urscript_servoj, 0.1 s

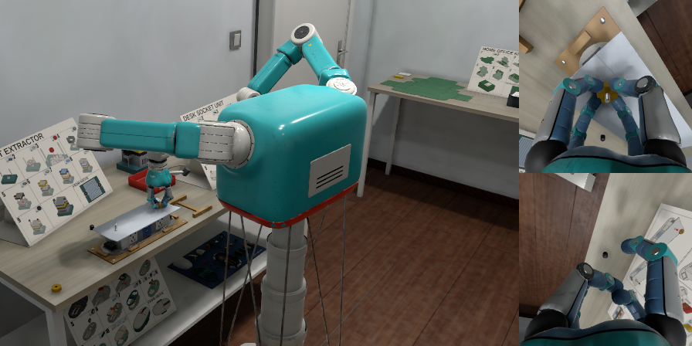R joints 110 56 -123 121 97 -48 95, 377 -223 146, 0 0 -100, 94 -34 0, 0, tips 0 18 98, 33 0 123, 0 20 87, -33 0 123. L joints 80 49 -94 111 -98 66 -92, 395 170 81, -1 -2 -100, -99 -16 1, 18, tips 0 15 122, 13 0 121, 0 -16 121, -19 0 122. Torso joints 489. Base. Camera -849 1152 912, 59 -70 -41, -75 -66 4
servoj([1.9155, 0.9813, -2.1518, 2.1182, 1.6936, -0.8388, 1.6539]) # right
rq_move(255) # right
set_thumb([0.000, 0.018, 0.098]) # right
set_index([0.033, 0.000, 0.123]) # right
set_middle([0.000, 0.020, 0.087]) # right
set_ring([-0.033, 0.000, 0.123]) # right
servoj([1.3876, 0.8611, -1.6380, 1.9333, -1.7158, 1.1594, -1.6084]) # left
rq_move(219) # left
set_thumb([0.000, 0.015, 0.122]) # left
set_index([0.013, 0.000, 0.121]) # left
set_middle([0.000, -0.016, 0.121]) # left
set_ring([-0.019, 0.000, 0.122]) # left
set_torso([0.489])
set_base([0.000, 0.000, 0.0000])

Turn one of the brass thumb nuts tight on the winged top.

servoj([1.9110, 0.9755, -2.1532, 2.1162, 1.6880, -0.8353, 1.6596]) # right
set_thumb([0.000, 0.022, 0.090]) # right
set_index([0.034, 0.000, 0.123]) # right
set_middle([0.000, 0.020, 0.091]) # right
set_ring([-0.034, 0.000, 0.123]) # right
servoj([1.4090, 0.8649, -1.6730, 1.9338, -1.7047, 1.1382, -2.1246]) # left
rq_move(248) # left
set_thumb([0.000, -0.004, 0.109]) # left
set_index([-0.013, 0.001, 0.104]) # left
set_middle([-0.001, 0.011, 0.103]) # left
set_ring([0.013, 0.001, 0.100]) # left
set_torso([0.491])
set_base([0.000, 0.000, 0.0004])
